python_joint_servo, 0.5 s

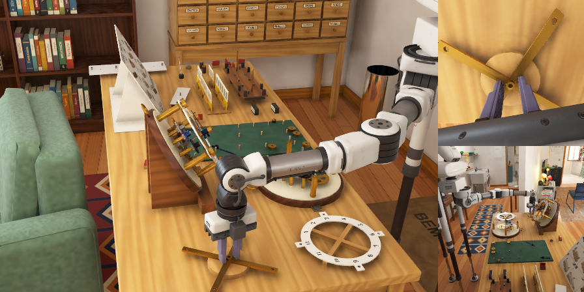R joints -54 88 93 49 89 86 77, 836 335 31, 0 0 -100, -95 -30 0, 25. Torso joints 608. Base. Camera 1021 1296 848, -14 -87 -48, -99 15 2
arm.servo_j([-0.939, 1.540, 1.626, 0.852, 1.555, 1.506, 1.351])
arm.gripper.move(0.025)
torso.move(0.608)
base.move(0.000, 0.000, 0.000)

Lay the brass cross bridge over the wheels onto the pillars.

arm.servo_j([-0.947, 1.555, 1.619, 0.869, 1.548, 1.519, 1.342])
arm.gripper.move(0.000)
